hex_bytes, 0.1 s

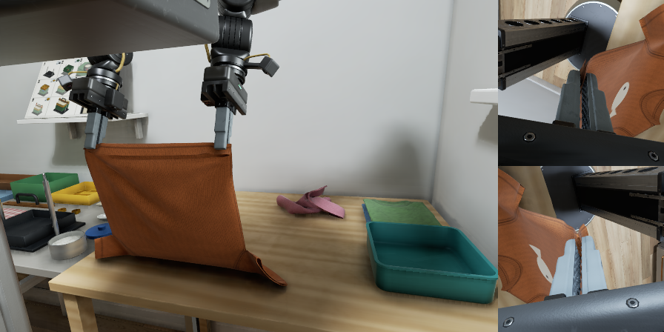R -52 78 502, -12 91 -40, -25 -42 -87, 4. L -325 79 583, -12 90 -41, 24 43 87, 4. Base. Camera 388, -1 24 97, 100 5 0

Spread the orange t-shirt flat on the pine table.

7F88467937E47EA7F7F128137BA79782A8097FBF0F800800800
